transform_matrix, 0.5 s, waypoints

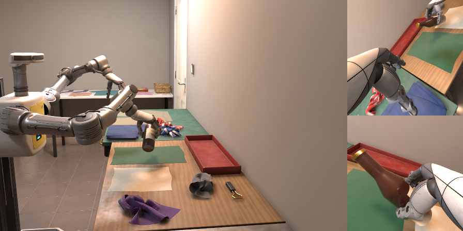R 679 -76 141, 15 22 -96, 97 -21 11, 53, tips 13 16 134, 25 84 135, 7 85 136, -11 85 131. L 490 321 273, 0 0 -100, -89 45 0, 104, tips 9 10 133, 25 -112 135, 7 -113 135, -11 -113 131. Base. Camera 622 -1627 571, 11 97 -21, 99 -11 1
right matrix: 0.181 0.971 0.155 0.679 0.951 -0.213 0.223 -0.076 0.250 0.107 -0.962 0.141; gripper: 0.053; thumb: 0.013 0.016 0.134; index: 0.025 0.084 0.135; middle: 0.007 0.085 0.136; ring: -0.011 0.085 0.131
left matrix: -0.453 -0.892 -0.001 0.490 -0.892 0.453 0.000 0.321 0.001 0.001 -1.000 0.273; gripper: 0.104; thumb: 0.009 0.010 0.133; index: 0.025 -0.112 0.135; middle: 0.007 -0.113 0.135; ring: -0.011 -0.113 0.131
base: 0.000 0.000 0.000

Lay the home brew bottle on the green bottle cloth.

right matrix: 0.085 0.989 0.125 0.653 0.989 -0.068 -0.132 -0.017 -0.122 0.134 -0.983 0.081; gripper: 0.038; thumb: 0.011 0.049 0.126; index: 0.024 0.065 0.131; middle: 0.007 0.075 0.133; ring: -0.011 0.081 0.131
left matrix: -0.453 -0.892 -0.001 0.490 -0.892 0.453 -0.001 0.321 0.001 0.000 -1.000 0.273
base: 0.000 0.000 0.001
